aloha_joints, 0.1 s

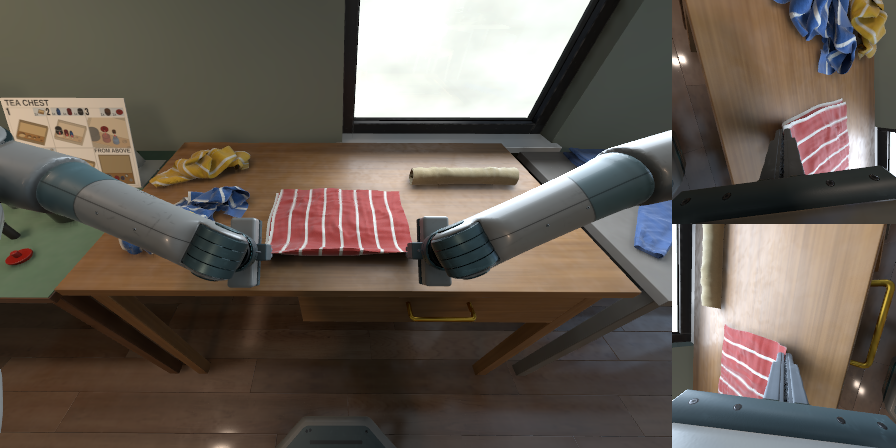R joints 104 39 -124 144 -141 81 25, 527 -188 836, 61 -1 -79, -79 0 -61, 3. L joints 99 39 -119 144 38 -84 24, 526 174 833, 61 -1 -79, 79 0 61, 3. Torso joints 602. Base. Head 0 45. Camera 136 0 1329, 70 0 -71, 0 -100 0
[1.733, 0.684, -2.078, 2.512, 0.671, -1.459, 0.413, 0.02, 1.809, 0.689, -2.162, 2.516, -2.469, 1.410, 0.445, 0.02, 0.602, 0.000, 0.000, 0.000, 0.001, 0.787]

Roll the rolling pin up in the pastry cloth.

[1.739, 0.687, -2.071, 2.495, 0.724, -1.427, 0.390, 0.00, 1.810, 0.694, -2.160, 2.504, -2.424, 1.379, 0.422, 0.00, 0.602, 0.000, 0.000, 0.000, 0.001, 0.784]
